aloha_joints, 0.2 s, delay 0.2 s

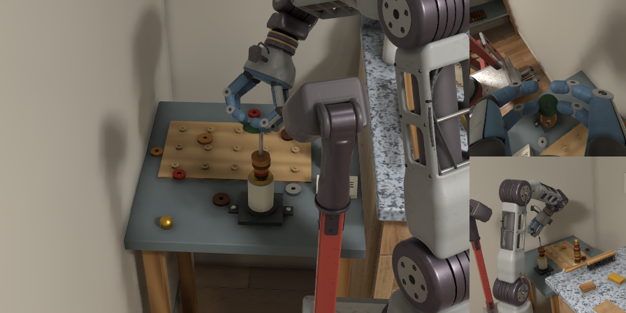R joints -31 13 107 37 86 -41, 575 332 243, -60 35 -72, 50 87 1, 15, tips 19 -20 129, 18 11 128, -18 21 131, -18 -22 130. Torso joints 299. Camera -563 249 1118, 77 7 -64, 8 -100 -2
[-0.535, 0.224, 1.872, 0.652, 1.499, -0.720, 0.12, 0.019, -0.020, 0.129, 0.018, 0.011, 0.128, -0.018, 0.021, 0.131, -0.018, -0.022, 0.130, 0.299]

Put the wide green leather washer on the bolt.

[-0.539, 0.211, 1.852, 0.578, 1.467, -0.688, 0.12, 0.019, -0.019, 0.129, 0.018, 0.011, 0.128, -0.018, 0.013, 0.128, -0.018, -0.014, 0.127, 0.299]
